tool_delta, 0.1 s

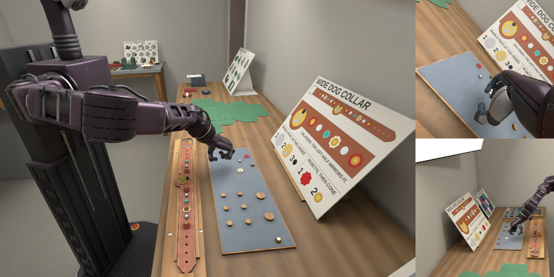R 31 417 608, -1 100 0, 97 1 23, 13, tips 14 21 90, 14 57 92, 5 36 62, -8 34 55, -18 33 49. Camera 1339, -2 48 88, 100 4 0

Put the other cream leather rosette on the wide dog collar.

R480540506499500502501t500500500i500500499m500500500r500500500l500500500
